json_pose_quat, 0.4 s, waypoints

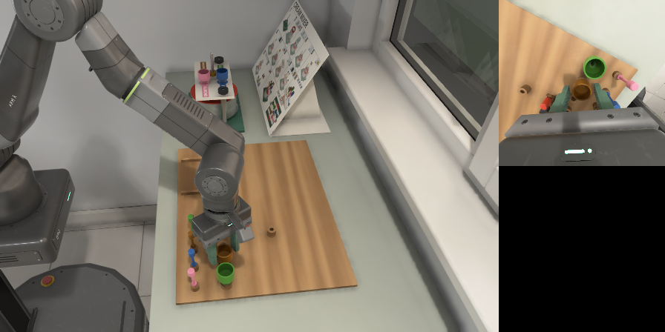R 559 -219 59, 0 0 -100, -87 -50 0, 46. Base. Camera 541 -761 773, 10 74 -66, 99 -12 0
{"arm": {"position": [0.559, -0.219, 0.059], "rotation": [0.001, 0.865, -0.501, -0.001], "gripper": 0.046}, "base": [0.000, 0.000, 0.000]}

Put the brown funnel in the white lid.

{"arm": {"position": [0.558, -0.220, 0.059], "rotation": [0.000, 0.865, -0.501, 0.000], "gripper": 0.042}}
